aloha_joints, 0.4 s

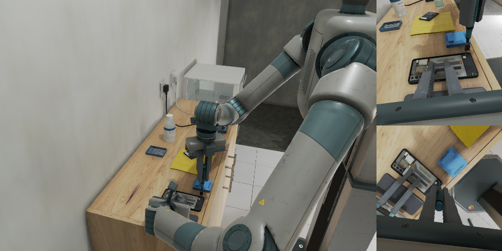R joints 38 -1 -68 104 -142 116 139, 408 112 102, 1 0 -100, -84 -54 0, 14. L joints 31 49 -69 88 -54 44 -98, 480 154 19, 0 -87 -49, -100 0 0, 22. Torso joints 792. Base. Camera 282 878 726, 21 -86 -47, -97 -25 3
[0.542, 0.863, -1.198, 1.531, -0.937, 0.770, -1.715, 0.17, 0.662, -0.025, -1.187, 1.822, -2.475, 2.021, 2.434, 0.11, 0.792, 0.000, 0.000, 0.000]

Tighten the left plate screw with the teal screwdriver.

[0.543, 0.863, -1.204, 1.531, -0.945, 0.766, -1.709, 0.17, 0.881, 0.033, -1.416, 1.825, -2.239, 1.828, 2.286, 0.00, 0.792, 0.000, 0.000, 0.000]
